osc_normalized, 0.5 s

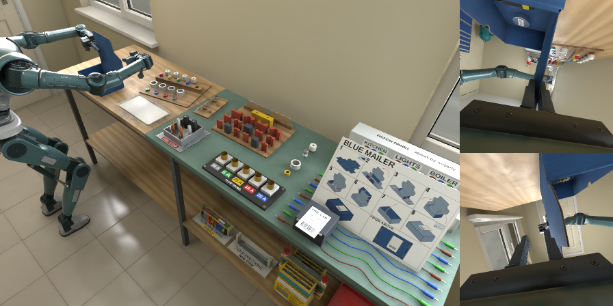R 613 -169 1001, 4 97 -26, -100 4 0, 31. L 571 55 999, -8 -96 -27, 100 -9 2, 8. Base. Camera -266 -1717 1810, 56 49 -67, 66 -75 1

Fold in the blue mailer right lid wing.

[-0.323, 0.075, 0.000, 0.009, 0.005, 0.010, -0.03, 0.000, 0.000, 0.000, 0.000, 0.000, 0.000, 0.92, 0.000, 0.000, 0.000]
